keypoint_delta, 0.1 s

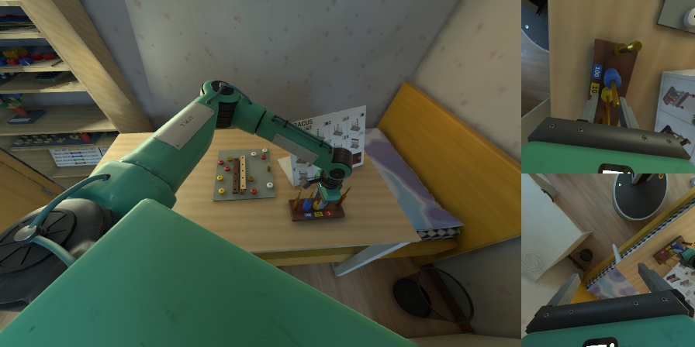R 516 193 21, 0 100 0, -89 0 45, 110. L 220 578 335, -1 100 0, -9 0 100, 37. Base. Head 27 51. Camera 656, 0 78 63, 100 0 0

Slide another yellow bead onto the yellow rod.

R500500500500500500500500500 L500483500501500501501500501 B500500500 E499500
